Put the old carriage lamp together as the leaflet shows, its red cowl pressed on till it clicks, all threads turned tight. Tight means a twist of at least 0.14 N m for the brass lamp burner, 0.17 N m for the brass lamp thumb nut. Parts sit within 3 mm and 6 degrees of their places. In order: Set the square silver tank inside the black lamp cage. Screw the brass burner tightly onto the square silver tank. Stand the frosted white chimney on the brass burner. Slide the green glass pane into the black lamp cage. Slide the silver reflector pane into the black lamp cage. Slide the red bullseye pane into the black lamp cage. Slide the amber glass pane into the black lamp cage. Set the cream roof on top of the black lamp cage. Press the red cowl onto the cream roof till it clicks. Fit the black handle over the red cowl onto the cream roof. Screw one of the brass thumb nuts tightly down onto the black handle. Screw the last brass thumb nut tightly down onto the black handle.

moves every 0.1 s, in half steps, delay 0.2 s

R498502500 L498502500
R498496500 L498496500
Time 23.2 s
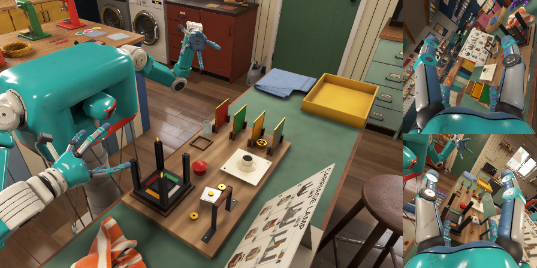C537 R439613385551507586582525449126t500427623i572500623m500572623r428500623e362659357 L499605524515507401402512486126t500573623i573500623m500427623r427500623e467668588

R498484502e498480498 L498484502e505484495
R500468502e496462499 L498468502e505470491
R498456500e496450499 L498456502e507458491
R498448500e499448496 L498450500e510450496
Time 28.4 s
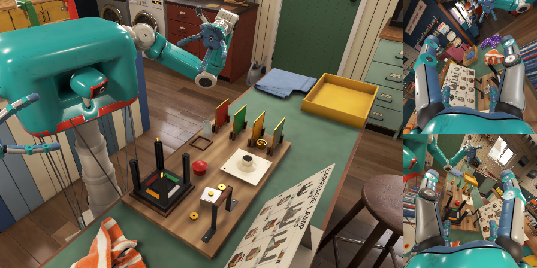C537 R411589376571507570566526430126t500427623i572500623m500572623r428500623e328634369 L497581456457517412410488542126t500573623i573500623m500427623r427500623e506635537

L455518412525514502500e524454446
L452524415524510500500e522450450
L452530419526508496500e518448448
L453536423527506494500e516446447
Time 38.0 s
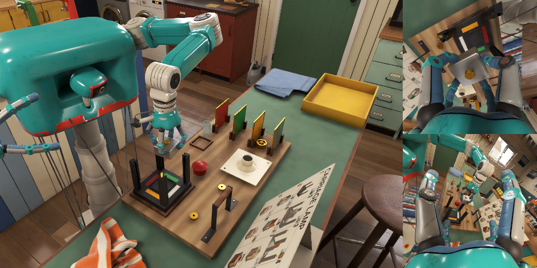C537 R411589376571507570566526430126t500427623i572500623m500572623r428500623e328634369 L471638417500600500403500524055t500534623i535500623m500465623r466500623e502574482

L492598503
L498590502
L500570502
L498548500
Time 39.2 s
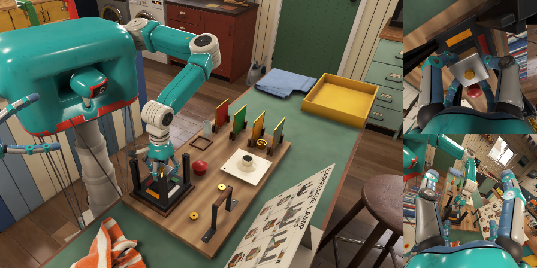C537 R411589376571507570566526430126t500427623i572500623m500572623r428500623e328634369 L468666418500600500404500528055t500534623i535500623m500465623r466500623e501589478

L497526494500508500500
L497520496
L498514500
L498512502
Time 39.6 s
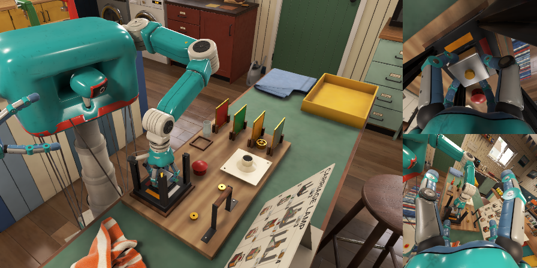C537 R411589376571507570566526430126t500427623i572500623m500572623r428500623e328634369 L468671417499600501405499533055t500534623i535500623m500465623r466500623e500593477

L498510502
hold
hold
hold
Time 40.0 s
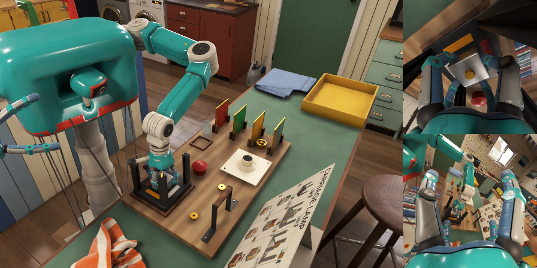C537 R411589376571507570566526430126t500427623i572500623m500572623r428500623e328634369 L468673417499600501405499533055t500534623i535500623m500465623r466500623e500594477

L500502500t500493498i490500498m500510498r510500498
L500502500498502500500t500499500i499500500m500501500r501500500
L498498502t500502500i501500500m500499500r499500500
L498492502500498500500t500503500i502500500m500497500r497500500
L498472502t500504500i503500500m500497500r496500500
L498448502t500507500i508500500m500492500r492500500e505460503
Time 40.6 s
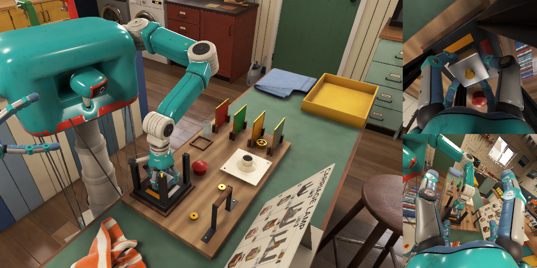C537 R411589376571507570566526430126t500427623i572500623m500572623r428500623e328634369 L468672417499600500406499533059t500536623i537500623m500463623r464500623e500594477

L500424502t500515500i516500500m500485500r485500500
L500404502t500522500i522500500m500478500r478500500
L507394505500498502500t500527500i527500500m500473500r474500500
L516400514500494502500t500522500i523500500m500477500r477500500
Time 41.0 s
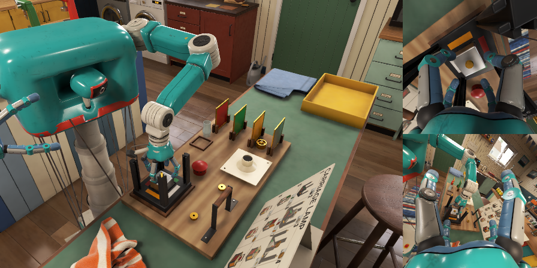C537 R411589376571507570566526430126t500427623i572500623m500572623r428500623e328634369 L468659417499600500405499532080t500547623i546500623m500454623r454500623e501583479

L545426527499480506500r485500499
L571458539499468508500
L589494548500462510500
L593520550498460512500
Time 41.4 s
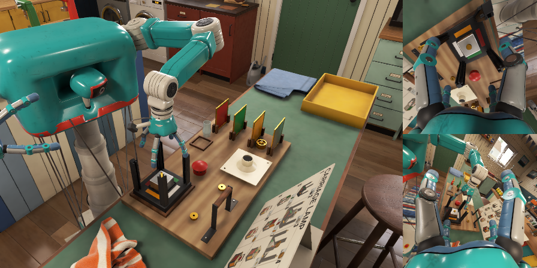C537 R411589376571507570566526430126t500427623i572500623m500572623r428500623e328634369 L475640420496600499402496522126t500572623i573500623m500427623r428500623e507575489

L591532550498458512500e538516583
L591534550498458511500e529512576
L593534550498460511500
L593534550498460511500
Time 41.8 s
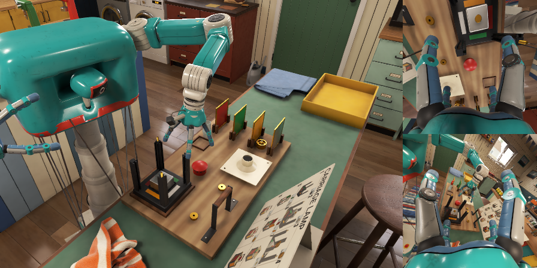C537 R412588376571507570566526430126t500427623i572500623m500572623r428500623e328634369 L495644431488599495401488492126t500573623i573500623m500427623r427500623e515578506

L593532550498460511500
L591532550498458511500
L591534550498458511500
L593534550498460511500
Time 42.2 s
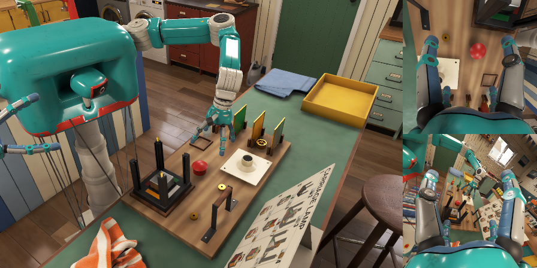C537 R411589376571507570566526430126t500427623i572500623m500572623r428500623e328634369 L515651442482598489410479463126t500573623i573500623m500427623r427500623e518583521

L593534550498460512500
L591532550498460512500
L589532550498460511500e501518518
L585534547497462509500
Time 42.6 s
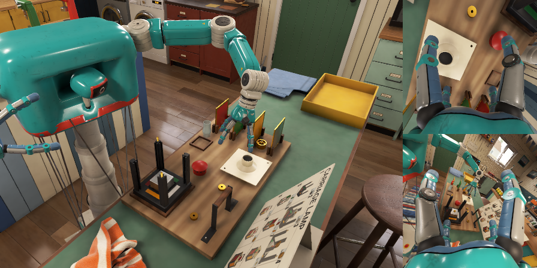C537 R411589376571507570566526430126t500427623i572500623m500572623r428500623e328634369 L535658453478596481428471437126t500573623i573500623m500427623r427500623e519589528

L562538532497472507500
L533540519499484504500
L513526508
hold
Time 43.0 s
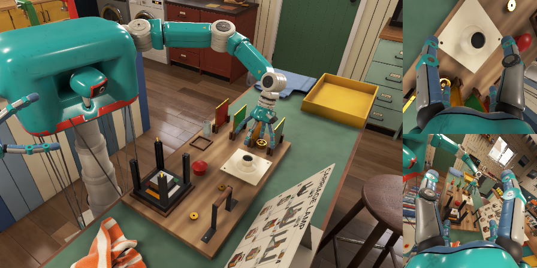C537 R411589376571507570566526430126t500427623i572500623m500572623r428500623e328634369 L551666462477594474447466423126t500573623i573500623m500427623r427500623e519594529

hold
hold
hold
L498506500
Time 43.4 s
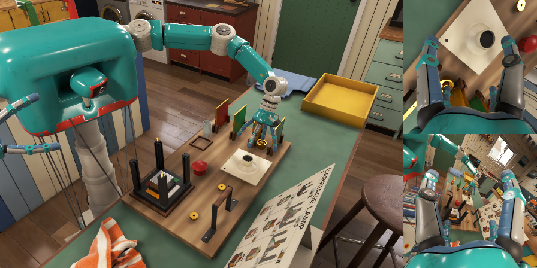C537 R411589376571507570566526430126t500427623i572500623m500572623r428500623e328634369 L552668462478594474448466422126t500573623i573500623m500427623r427500623e519595529

L496510501
L496512501
L498512500
L500512502
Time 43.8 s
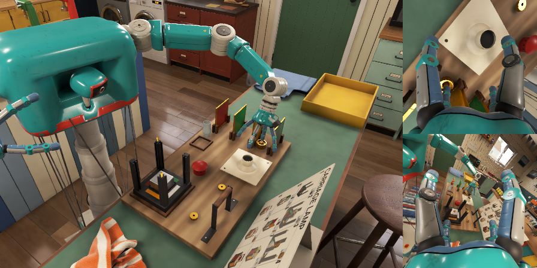C537 R411589376571507570566526430126t500427623i572500623m500572623r428500623e328634369 L551669462478594474448466422126t500573623i573500623m500427623r427500623e519595529

L500512502
L498512500
L498512500
L498510502
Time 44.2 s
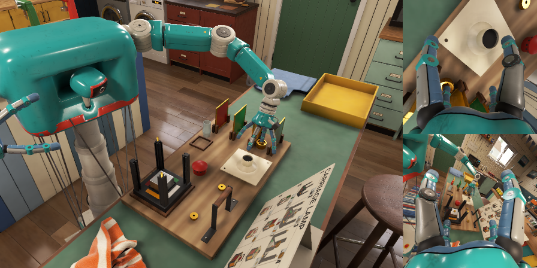C537 R411589376571507570566526430126t500427623i572500623m500572623r428500623e328634369 L552671462478594474448466422126t500573623i573500623m500427623r427500623e519597528

L498506502
L498504500
L500504500
L500504502
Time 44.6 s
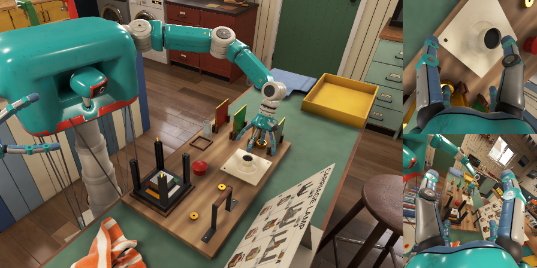C537 R411589376571507570566526430126t500427623i572500623m500572623r428500623e328634369 L551673462478594474448466422126t500573623i573500623m500427623r427500623e519598528

L498504502
L498504502
L500504500
L500504500
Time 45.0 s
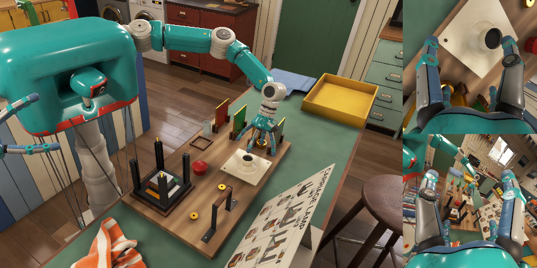C537 R411589376571507570566526430126t500427623i572500623m500572623r428500623e328634369 L551674462478594474448466422126t500573623i573500623m500427623r427500623e519598528

L498506500
L498502502
hold
Lm500501499
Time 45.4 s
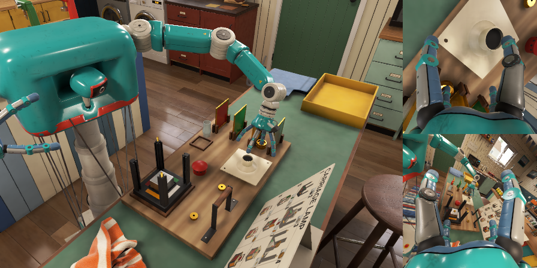C537 R411589376571507570566526430126t500427623i572500623m500572623r428500623e328634369 L552674462478594474448466422126t500573623i573500623m500427623r427500623e519598528

hold
hold
hold
L495500495
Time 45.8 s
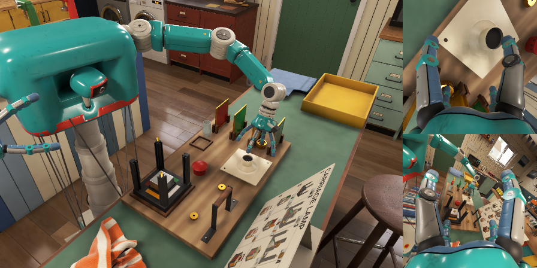C537 R411589376571507570566526430126t500427623i572500623m500572623r428500623e328634369 L552674463478594474448466422126t500573623i573500623m500428623r427500623e519598528

L492502489m500500501
L487502484
L485502482
L485502480
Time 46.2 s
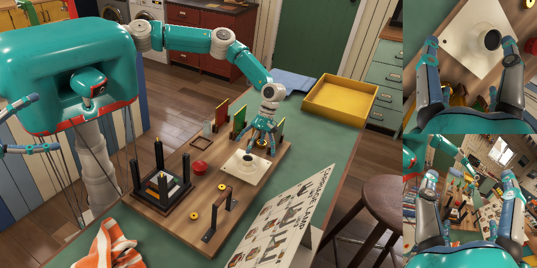C537 R411589376571507570566526430126t500427623i572500623m500572623r428500623e328634369 L551674461478594474448466422126t500573623i573500623m500426622r427500623e519598527

L485502482m500502501
L485502482
L485502484
L483500484
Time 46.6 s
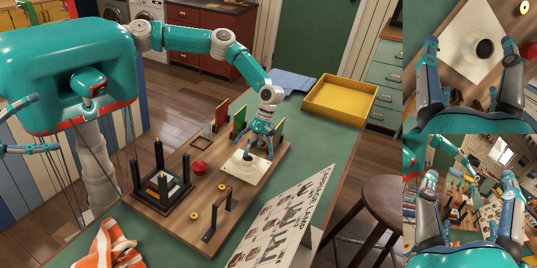C537 R411589376571507570566526430126t500427623i572500623m500572623r428500623e328634369 L548674457478594474448466422126t500573623i573500623m500427623r427500623e519598525

L483500483
L485500484
L488502488
hold
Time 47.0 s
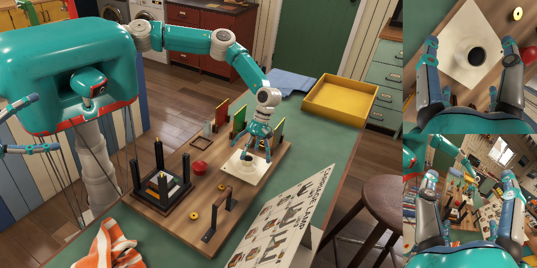C537 R411589376571507570566526430126t500427623i572500623m500572623r428500623e328634369 L544674452478594474448466422126t500573623i573500623m500428623r427500623e518598523

hold
hold
hold
L511488516507500495500
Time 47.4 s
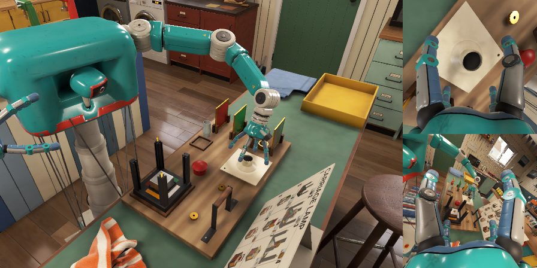C537 R411589376571507570566526430126t500427623i572500623m500572623r428500623e328634369 L543674451478594474448466422126t500573623i573500623m500428623r427500623e518598523

L524478533514502488500
L532482546517504483500
L537494551519506483500
L539508554520504485500
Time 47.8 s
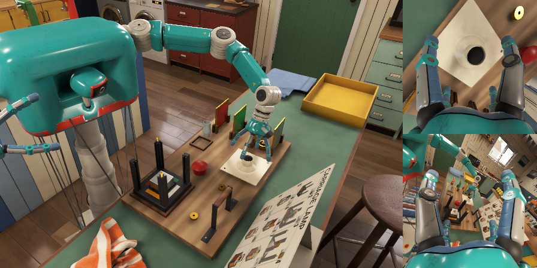C537 R411589376571507570566526430126t500427623i572500623m500572623r428500623e328634369 L547671456483597480445474421126t500573623i573500624m500428623r427500623e519594524

L537518551520502487500
L526528536515502490500
L513532520509502494500
L503524508504500497500
